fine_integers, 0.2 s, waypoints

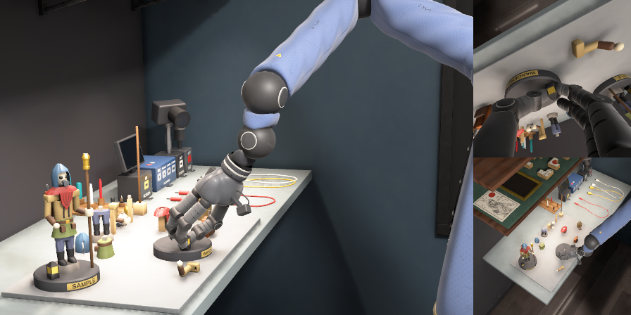R 754 -2 61, 57 17 -80, 11 95 29, 11, tips 0 -16 176, 15 15 176, -15 20 178. Base. Camera -194 1239 548, 54 -82 -20, -84 -55 -2
75434,-197,6129,2612,25234,3252,1145,0,-1622,17621,1517,1517,17602,-1517,2028,17810,0,0,0

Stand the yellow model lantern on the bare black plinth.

75455,-231,6046,2618,25232,3237,2159,0,-2298,17611,1517,2189,17658,-1517,2523,17812,-9,46,0
